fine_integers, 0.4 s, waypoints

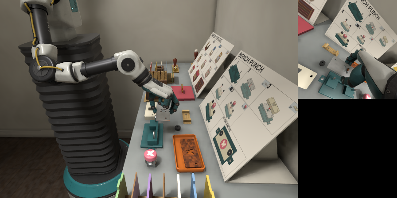R 468 -409 96, 2 -1 -100, 100 -9 2, 45, tips 15 17 124, 24 77 125, 7 77 125, -10 42 56, -22 41 51. Base. Camera 439 -998 460, -3 88 -47, 100 0 -7
46792,-40937,9588,23059,21117,115,4452,1485,1707,12417,2390,7654,12501,671,7666,12470,-1047,4205,5617,-2194,4140,5086,0,0,0

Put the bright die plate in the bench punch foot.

42199,-44348,7588,23078,21152,98,2988,1699,3967,11916,2275,6484,12301,627,6502,12172,-1069,4227,5592,-2155,4139,5079,41,56,-2
